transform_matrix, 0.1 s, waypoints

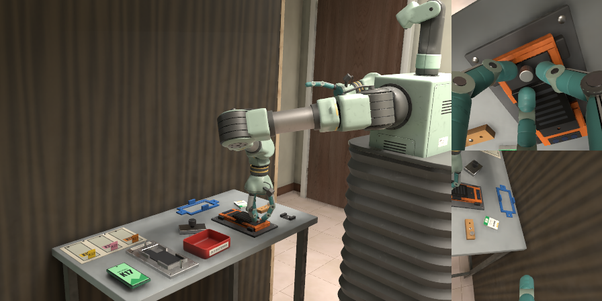R 469 -61 390, 41 85 -32, 91 -39 13, 142, tips 0 -82 147, 71 41 147, -71 41 147. L 413 275 48, 0 -1 -100, -19 98 0, 22, tips 0 19 147, 16 -10 147, -16 -9 147. Camera -660 1285 648, 75 -61 -25, -63 -78 1
right matrix: 0.011 0.913 0.409 0.469 0.351 -0.386 0.853 -0.061 0.936 0.134 -0.325 0.390; gripper: 0.142; thumb: 0.000 -0.082 0.147; index: 0.071 0.041 0.147; middle: -0.071 0.041 0.147
left matrix: -0.981 -0.193 -0.004 0.413 -0.193 0.981 -0.005 0.275 0.005 -0.004 -1.000 0.048; gripper: 0.022; thumb: 0.000 0.019 0.147; index: 0.016 -0.010 0.147; middle: -0.016 -0.009 0.147

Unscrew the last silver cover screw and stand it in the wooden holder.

right matrix: 0.010 0.913 0.409 0.469 0.351 -0.386 0.853 -0.061 0.936 0.135 -0.324 0.391
left matrix: -0.630 0.777 -0.001 0.413 0.777 0.630 0.000 0.275 0.001 -0.001 -1.000 0.047; index: 0.017 -0.010 0.146; middle: -0.017 -0.010 0.147
